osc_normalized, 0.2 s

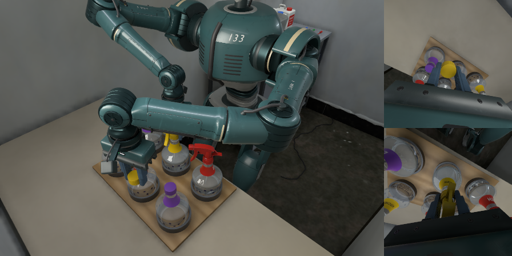R 322 -10 165, 10 7 -99, -63 78 -1, 32. L 548 106 250, 0 0 -100, 35 -94 0, 32. Base. Camera 730 486 748, -53 -54 -65, -70 71 -1

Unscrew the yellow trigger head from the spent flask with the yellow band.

[-0.007, 0.006, -0.016, -0.125, 0.100, 0.536, 1.00, 0.000, 0.000, 0.000, 0.000, 0.000, 0.000, 1.00, 0.000, 0.000, 0.000]
